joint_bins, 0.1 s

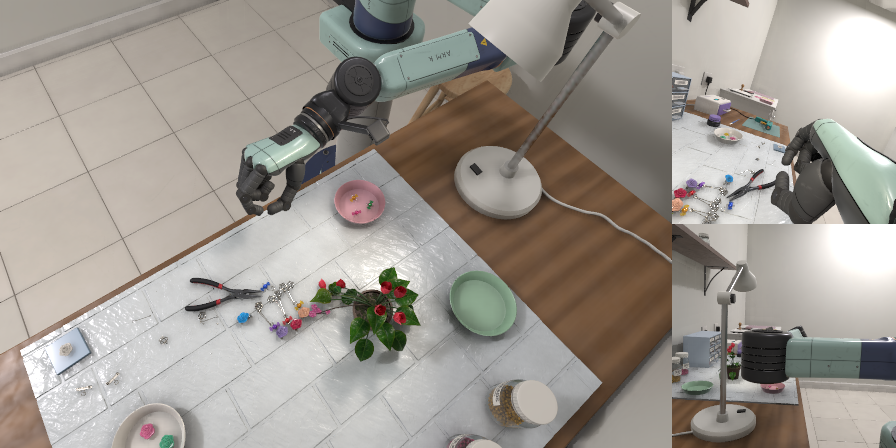R joints -5 90 -88 107 -30 -26 137, 383 -549 124, 31 -58 -75, -12 -81 57, 1, tips 18 35 107, 19 59 108, 6 43 74, -10 40 66, -21 39 60. Camera 660 -637 606, -37 31 -88, 59 81 4

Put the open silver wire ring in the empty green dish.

131 139 122 126 140 120 119 3 128 128 128 128 128 128 128 128 128 128 128 128 128 128 128
